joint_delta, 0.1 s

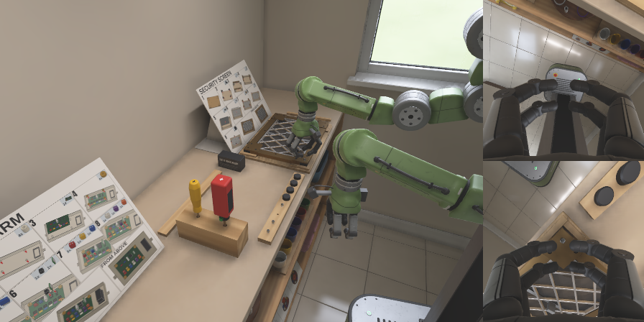R joints 13 -15 72 43 43 -124 -4, 495 -292 51, 0 0 -100, 83 56 0, 16, tips 18 -16 131, 18 16 131, -18 16 131, -18 -16 131. L joints -21 -51 92 60 136 126 -104, 374 84 73, 0 0 -100, 16 -99 0, 16, tips 18 16 131, 18 -16 131, -18 -16 131, -18 16 131. Torso joints 786. Base. Camera 467 685 676, 22 -80 -56, -97 -24 -3

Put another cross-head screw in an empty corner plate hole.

R478497512502512481479500t500500500i500500500m500499500r500501500 L500500500500500500500501t500500500i500500499m500499500r500501500 B500500500
